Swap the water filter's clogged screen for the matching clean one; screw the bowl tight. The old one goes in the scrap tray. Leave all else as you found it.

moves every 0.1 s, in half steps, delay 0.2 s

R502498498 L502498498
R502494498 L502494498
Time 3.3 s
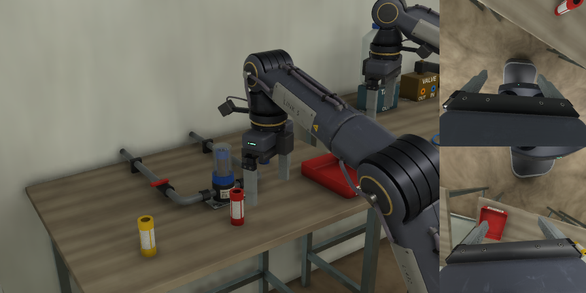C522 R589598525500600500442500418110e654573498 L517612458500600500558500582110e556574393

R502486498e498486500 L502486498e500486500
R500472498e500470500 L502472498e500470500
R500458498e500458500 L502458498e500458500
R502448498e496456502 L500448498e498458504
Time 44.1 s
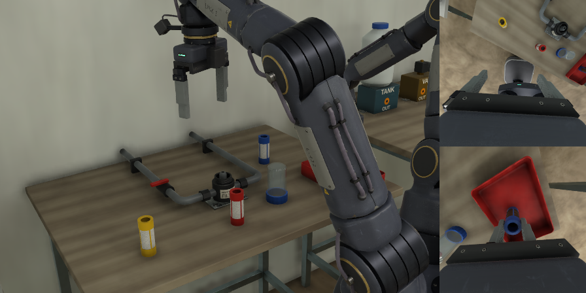C522 R578648572500600500598500517034e626543531 L488577481500600500558500581110e526539415

hold
R502502500500500500525
R502500500
hold
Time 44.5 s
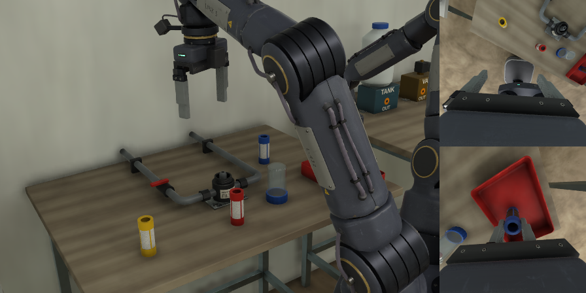C522 R578648571500600500599500516034e626543531 L488577481500600500558500581110e526539415

R500498498
hold
R500494498
R500474498
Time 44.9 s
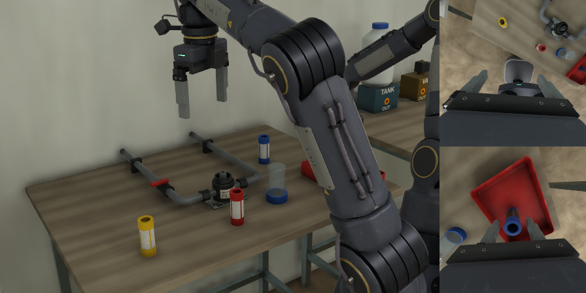C522 R578649572500600500599500516059e626543531 L487578481500600500558500581110e526540415

R498454500
R486452508
R470466519
R447484535
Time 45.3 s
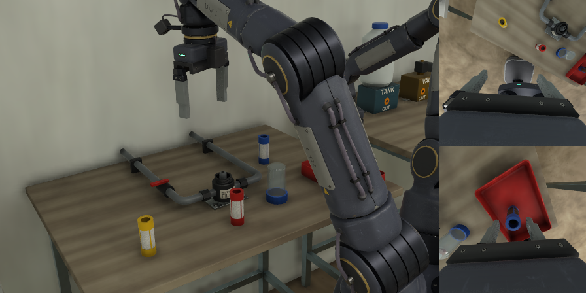C522 R577643572500600500599500516059e627542529 L488577481500600500558500581110e526539415

R429494550
R419500558
R415500560
R413500562e441550565
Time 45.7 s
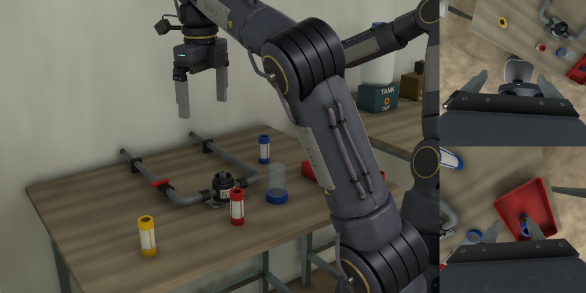C522 R565640580500600500599500517059e622545536 L487577481500600500558500581110e526539415

R413500560
R417500560
R413498560
R417500560
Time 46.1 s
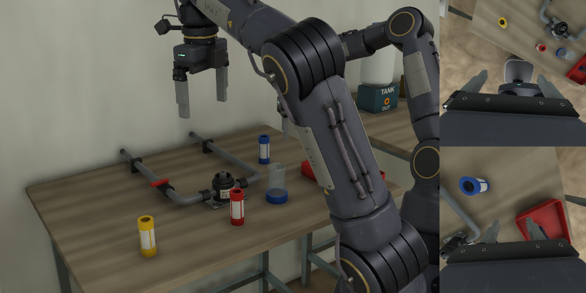C522 R550640592501600500599499516059e610555549 L487577481500600500558500581110e526539415

R423500554
R439498543
R457498529
R480498514
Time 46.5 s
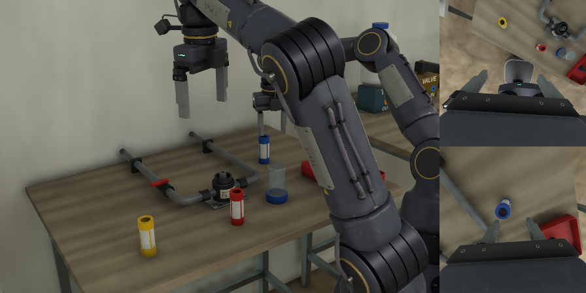C522 R531640605501600499599499517059e594568557 L487577481500600500558500581110e526539415

hold
hold
hold
hold
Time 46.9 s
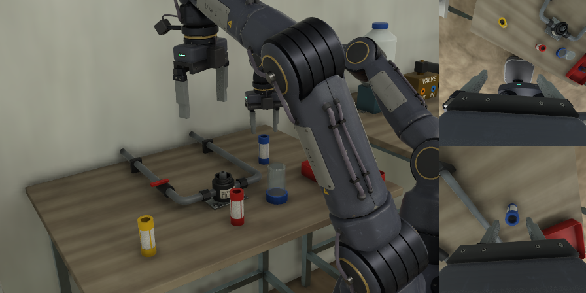C522 R527640608500600500599500517059e587574558 L488577481500600500558500581110e526539415

R500516498
R500534498
R500542500
R500534500500500500494
R500522498
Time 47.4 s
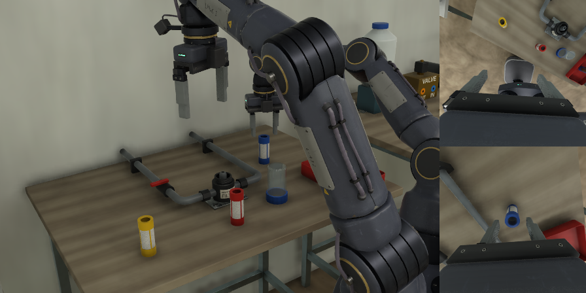C522 R527644608500600500599500516059e587574559 L488577481500600500558500581110e526539415

R502510498
R502500498500500502494
R502498498500500502494
R500496498500500500494
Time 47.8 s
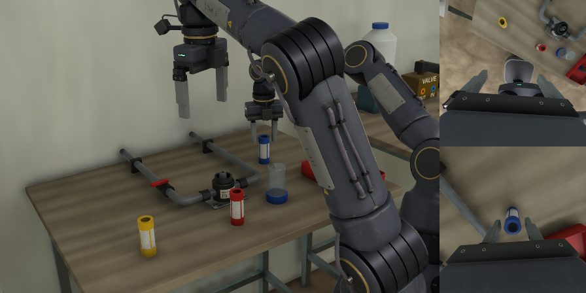C522 R527649608500600500599500516053e587576560 L488577481500600500558500581110e526539415

R500498498500500500494
R500498498500500500494
R502498498500500500494
R502498498502500500494
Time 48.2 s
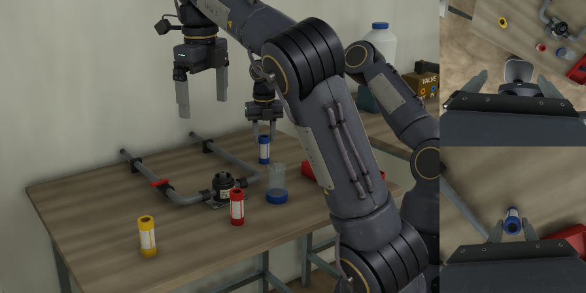C522 R527649608500600500599500516041e587576560 L488577481500600500558500581110e526539415

R502498498502500500494
hold
R500494498500500500494
R500472498
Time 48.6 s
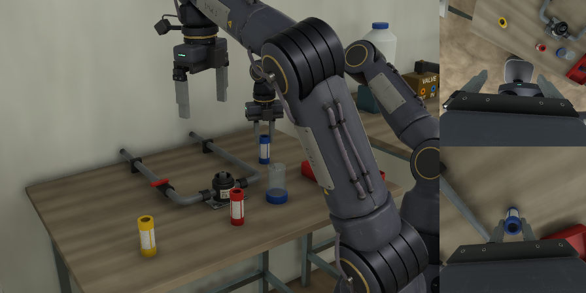C522 R527649608500600500599500516034e587576560 L488577481500600500558500581110e526539415

R500442496
R500412496
R498400490
R487406472
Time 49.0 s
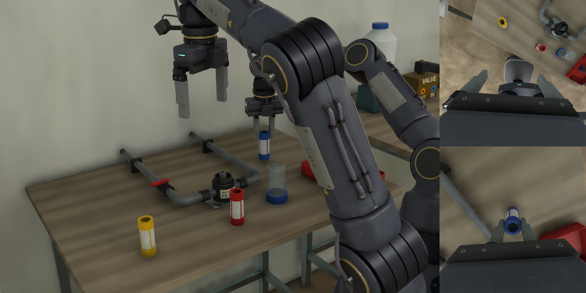C522 R527644608500600500599500516034e587574559 L487577481500600500558500581110e526539415

R473428449
R460456425
R452480409
R448496399
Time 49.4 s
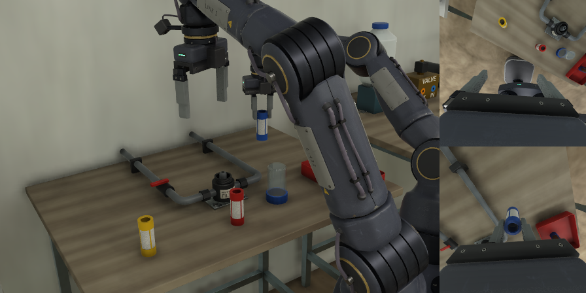C522 R524626603500600500599500516034e586569554 L488577481500600500558500581110e526539415

R448498399
R448498399
R446498399
R446500399
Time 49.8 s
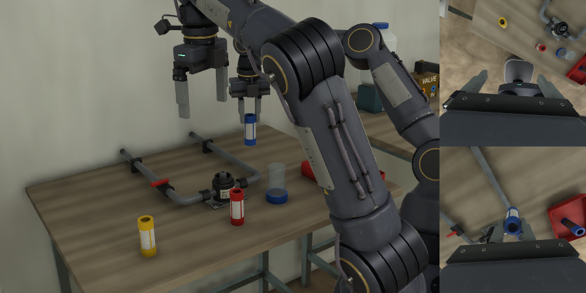C522 R513624584500600501599500516034e583563548 L487577481500600500558500581110e526539415

R448500399
R452498407
R456498415
R467502437
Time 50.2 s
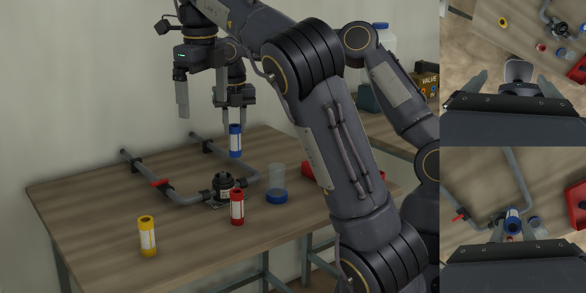C522 R502624564500600501599500516034e577561541 L487577481500600500558500581110e526539415

R481504462
R494504484
hold
hold
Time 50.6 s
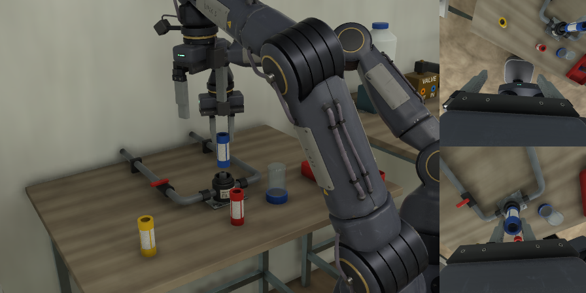C522 R495624550500600501599500516034e572561537 L487578480500600500558500581110e526539415

hold
R502516500
R502534500
R502542500
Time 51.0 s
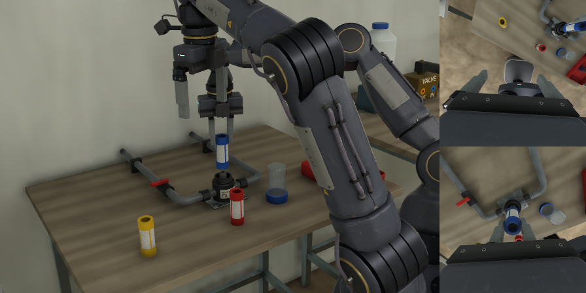C522 R494625550500600500599500516034e572561537 L487577480500600500558500581110e526539415

R502536502
R502530500
R502520500
R502512498
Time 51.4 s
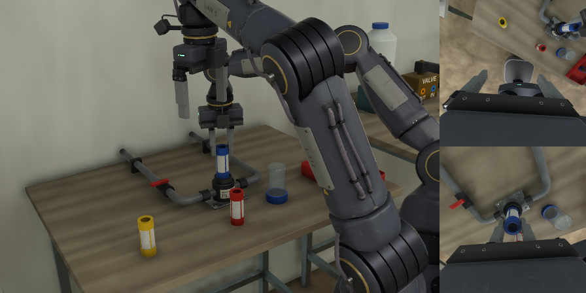C522 R494633550500600500599500516034e571563538 L487577480500600500558500581110e526539415

hold
hold
R502500498500500500522
hold
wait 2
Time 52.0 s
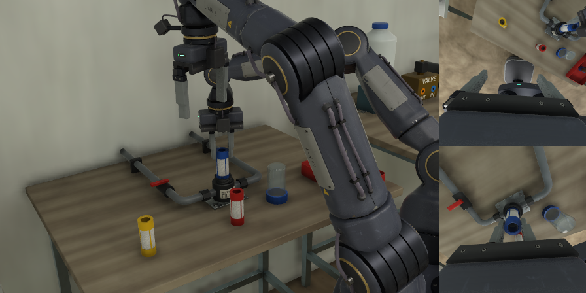C522 R494635550500600500599500516034e571563538 L487578480500600500558500581110e526539415

R502498500
R502492500
R502474500
R504456498500498500500
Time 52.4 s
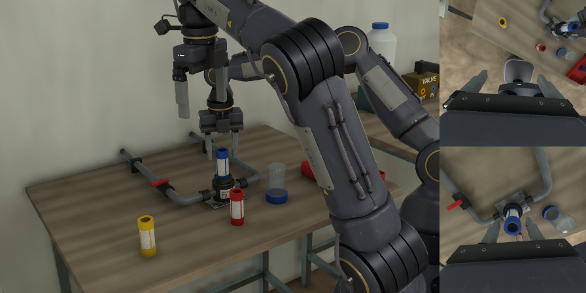C522 R494635550500600500599500516056e571563539 L487577480500600500558500581110e526539415

R514456496500494500500
R530468497500488500516
R552484497500478500500
R572498494500470500500
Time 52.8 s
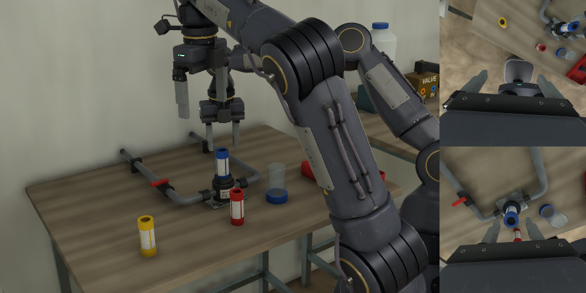C522 R496628550500600500598500519056e572561538 L487577480500600500558500581110e526539415

R580506492500464500500
R582508494500464500500
R582506494500464500500
R582510492500464500500
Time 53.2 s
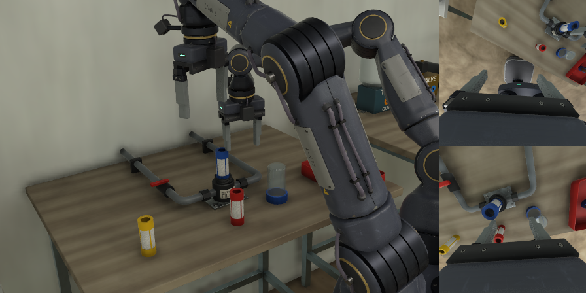C522 R510628549500600501592500540072e585555539 L488577480500600500558500581110e526539415

R574522492498466498500
R564534495498468498500
R546538497500476500500
R528532497500484500500
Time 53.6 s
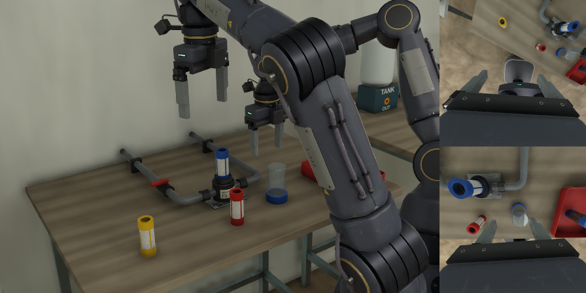C522 R526631548500600500579500562072e599549539 L488577480500600500558500581110e526539415

R512518496
R504506498
hold
hold
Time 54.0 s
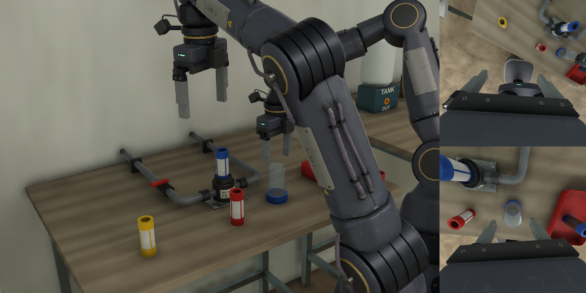C522 R530637547500600500572500569072e603549540 L487577481500600500558500581110e526539415

hold
R502520498
R502542498
R502558498
R502560500
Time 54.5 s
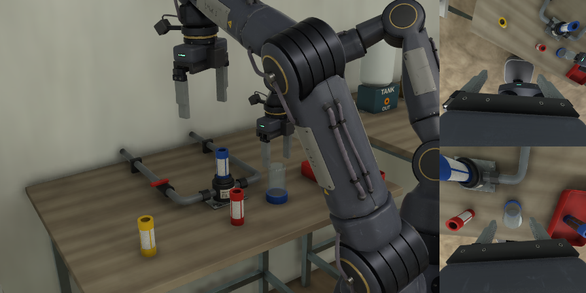C522 R531640547500600500572500569072e602549540 L488577480500600500558500581110e526539415

R502558498
R502546498500500500460
R500526498500500502460
R502510500502500502460
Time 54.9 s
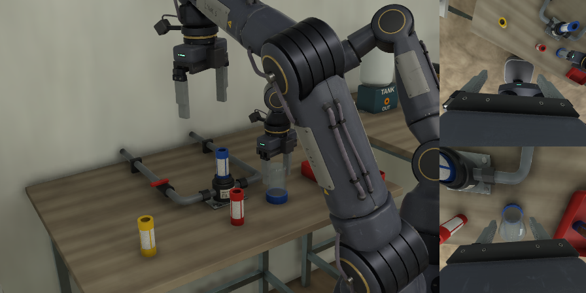C522 R531652547500600500572500569072e598553543 L487577481500600500558500581110e526539415

R502502500
R502500498500500500460
R500500498500500500490
R500500498500500500490
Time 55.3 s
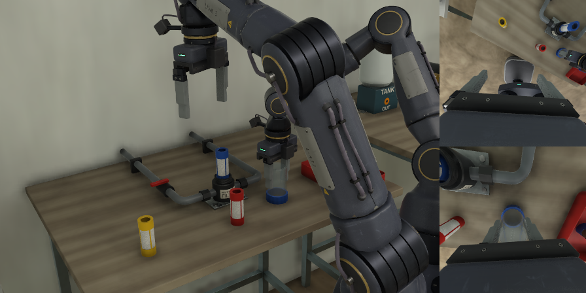C522 R531655547500600500572500569052e597554544 L488577480500600500558500581110e526539415

R500500498500500500490
hold
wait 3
R502474498
R502448498
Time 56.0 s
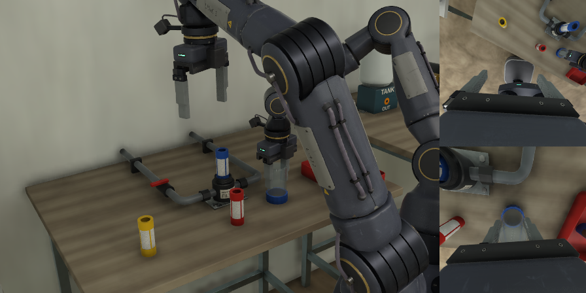C522 R531655547500600500572500569052e597554544 L487577481500600500558500581110e526539415

R502418500
R500402500
R500394498
R498394498
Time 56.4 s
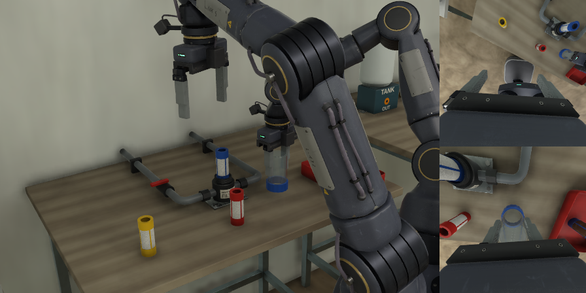C522 R531643547500600500572500569052e600551542 L487577481500600500558500581110e526539415

R490398498500494500500
R476400501500488500500
R450418501500478498500
R426444504500470498500
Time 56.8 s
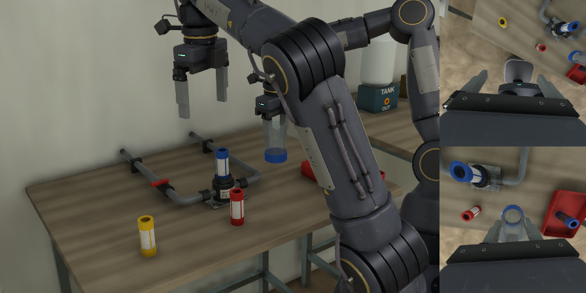C522 R529621547499600500570500571052e605547537 L488577481500600500558500581110e526539415

R408472506500462500500
R400488506500458502500
R402500504500460502500
R408502504502462500500
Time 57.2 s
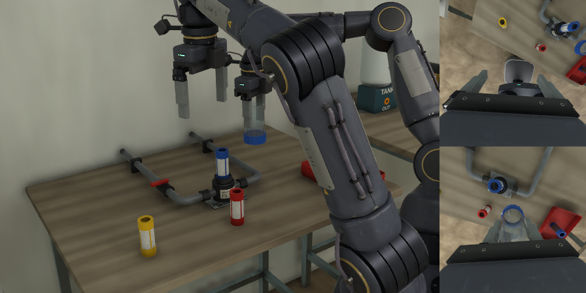C522 R513611549500600500553500585052e594551539 L487578481500600500558500581110e526539415

R432502503502472500500
R454500503500480502500
R478498502500490502500
hold
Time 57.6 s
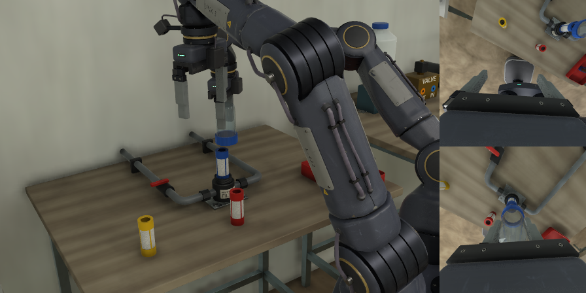C522 R496612549501600500531500595052e574561539 L487578480500600500558500581110e526539415

hold
hold
R502522500
R502548500
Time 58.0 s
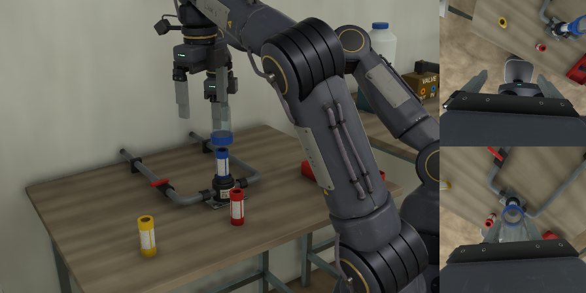C522 R494612550500600500528500596052e571563538 L487577480500600500558500581110e526539415

R502568500
R502572498
R502574498
R502568500e500520520
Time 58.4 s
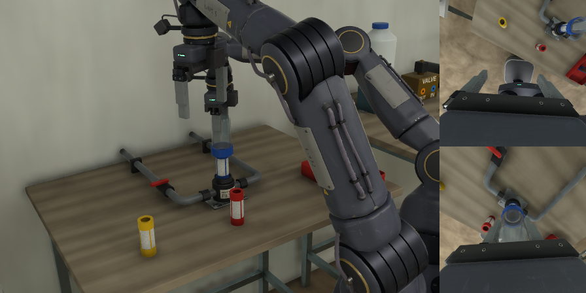C522 R494620550500600500528500596052e572564540 L487577480500600500558500581110e526539415

R504552500
R502534500
R502522498
R502518498
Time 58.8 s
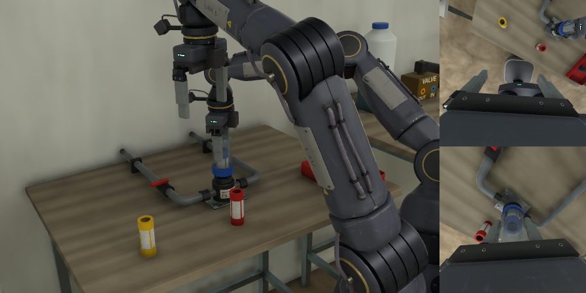C522 R494635550500600500528500596052e572567544 L487577481500600500558500581110e526539415

hold
R502502500
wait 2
R502502500500530500500
R502502500500562500500
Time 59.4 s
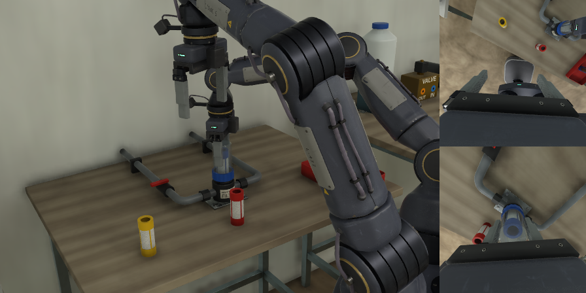C522 R494638550500600500528500596052e572568545 L487577480500600500558500581110e526539415

R502502500500590500500
R502502500500608500500
R502502498500614500500
R502502498500618500500
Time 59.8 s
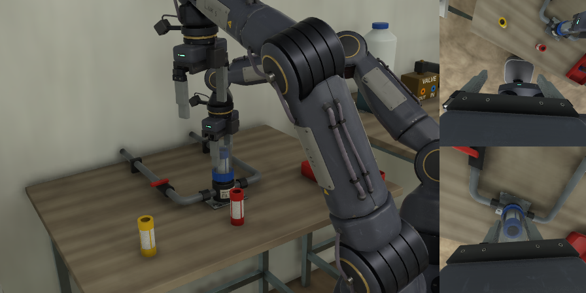C522 R494638550500600500562500579052e571567543 L487578480500600500558500581110e526539415

R502502498500620500500
R502502498500618500500
R500502498500618500500
R500502498500618500500
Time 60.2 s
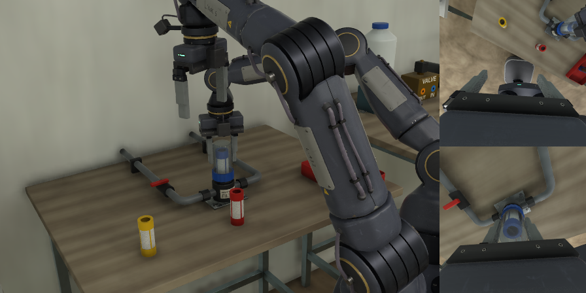C522 R494638550500600500600500508052e571564539 L487577480500600500558500581110e526539415

R500502498500618500500
R500502498500618500500
R500502500500618500500
R500502500500620500500
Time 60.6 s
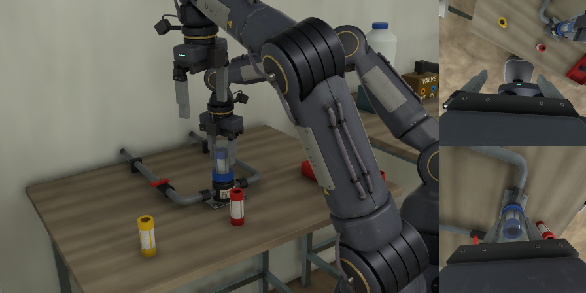C522 R494638550500600500573500432052e569561535 L488577480500600500558500581110e526539415

R500502500500618500500
R500502500500618500500
R500500500500620500500
R500500500500620500500
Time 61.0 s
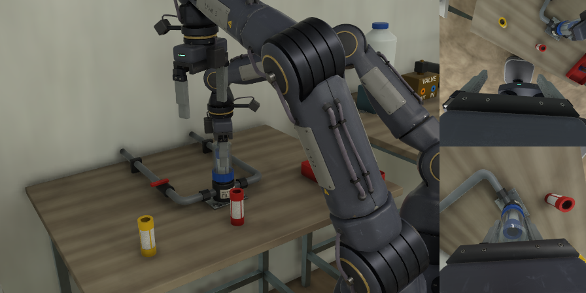C522 R494638550500600500499500400052e568559530 L487577480500600500558500581110e526539415

R500500500500620500500
R500500500500618500500
R500500500500620500500
R500500502500620500500
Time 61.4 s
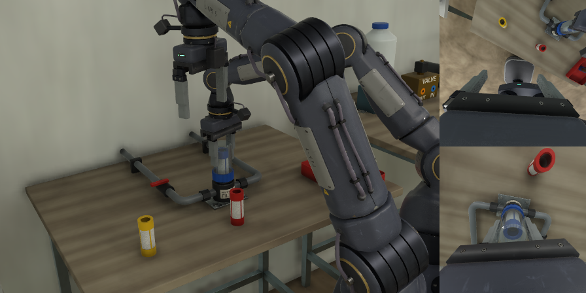C522 R494638550500600500432500426052e566558525 L487578480500600500558500581110e526539415

R500500502500620500500
R500500502500616500500
R500500502500620500500
R500500502500620500500
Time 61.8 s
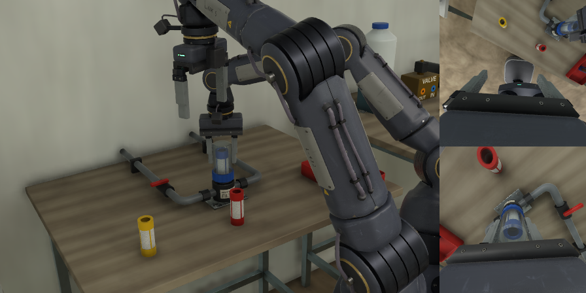C522 R494638550500600500401500511052e563558520 L487577480500600500558500581110e526539415

R502500502500620500500
R502500500500620500500
R502500500500620500500
R502500500500618500500
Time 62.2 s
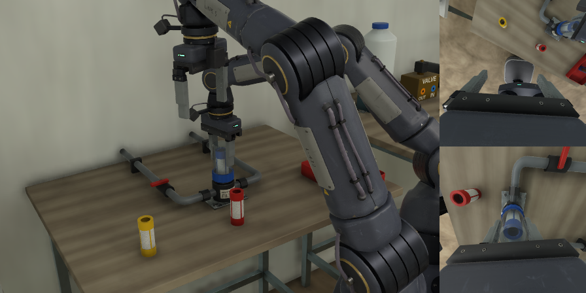C522 R494638550500600500441500581052e561558514 L487577480500600500558500581110e526539415

R502500500500602500500
R502500500500580500500
R502500500500546500500
hold
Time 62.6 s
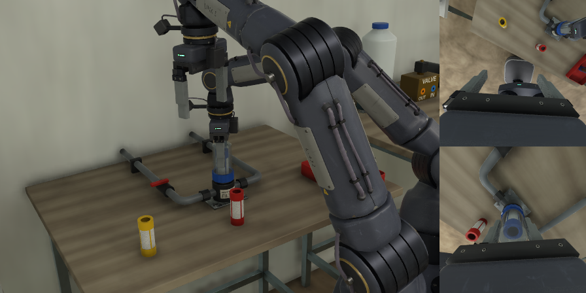C522 R494639550500600500518500598052e558559509 L487577480500600500558500581110e526539415

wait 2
R502496500500500500510
R502494500500500500509
hold
R502494500500496500500
R502494500500470500500
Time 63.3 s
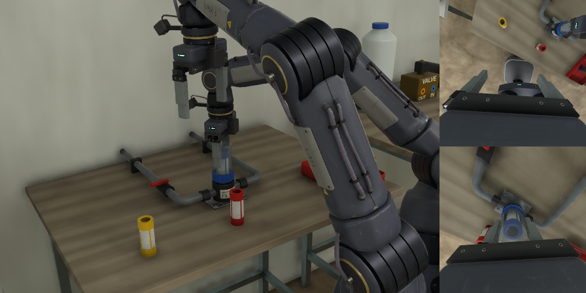C522 R494639550500600500537500593052e557559508 L487578480500600500558500581110e526539415

R502498498500440500500
R502500500500412500500
R502500500500394500500
R502500500500384500500
